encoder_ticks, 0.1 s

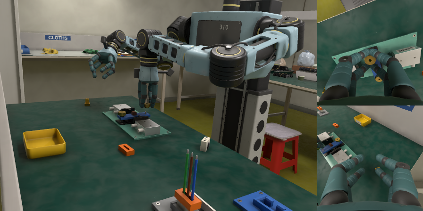R joints -39 44 49 131 92 -65 55, 405 -352 139, 65 47 -59, 59 -81 0, 25, tips 19 -21 131, 19 21 131, -19 21 131, -19 -21 131. L joints 71 2 -80 96 -108 101 153, 358 -84 68, -1 0 -100, 45 89 0, 0, tips 19 5 131, 19 -7 131, -19 -6 132, -19 6 132. Torso joints 638. Base. Camera 934 649 319, -63 -73 -27, -77 64 6
1600,2553,2607,3534,3097,1308,2676,25,19,-21,131,19,21,131,-19,21,131,-19,-21,131,2855,2071,1140,3136,819,3195,3793,0,19,5,131,19,-7,131,-19,-6,132,-19,6,132,638,0,0,2048

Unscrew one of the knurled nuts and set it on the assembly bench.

1600,2552,2607,3534,3097,1308,2676,25,19,-21,131,19,21,131,-19,21,131,-19,-21,131,2881,2055,1106,3159,847,3176,3465,0,19,-1,129,19,1,128,-19,4,128,-19,-3,128,638,0,0,2048
